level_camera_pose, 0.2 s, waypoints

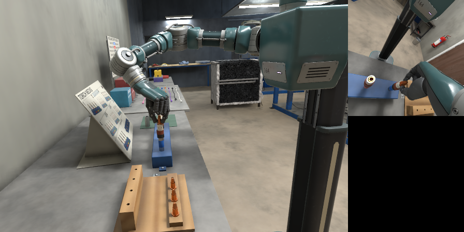R -65 217 692, -1 100 -1, 95 0 -30, 4, tips 17 34 124, 16 62 125, 7 45 63, -10 42 56, -22 41 51. Base. Camera 1180, -2 29 96, 100 5 0
R484554423499600499595500470004t500500500i500500500m500500500r500500500l500500500 B500500500

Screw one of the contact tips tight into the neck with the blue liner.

R484554423500600499598500519004m500499500l501499501
